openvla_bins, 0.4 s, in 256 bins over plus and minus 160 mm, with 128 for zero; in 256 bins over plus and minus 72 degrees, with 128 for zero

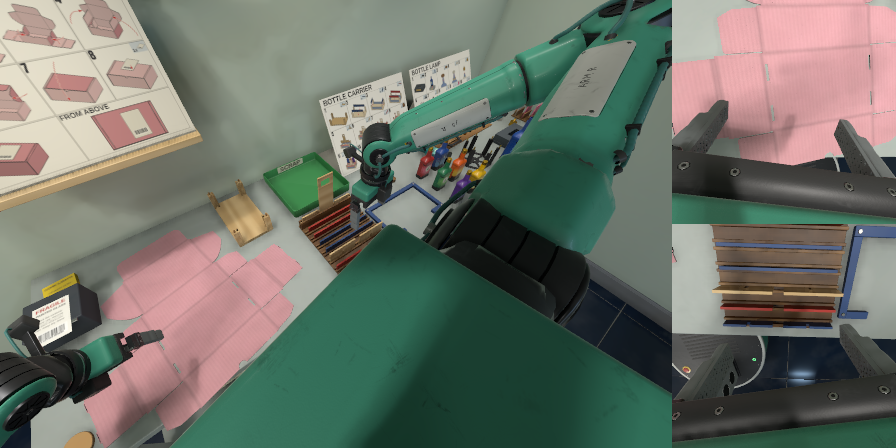R 89 -33 700, 0 63 78, 66 -58 47, 110. L -407 253 501, -7 26 96, 84 -51 20, 110. Base. Head -48 51. Camera 1436, 0 -62 -78

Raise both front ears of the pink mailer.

128 128 128 128 128 128 255 143 179 104 103 127 106 255 128 128 128 128 128
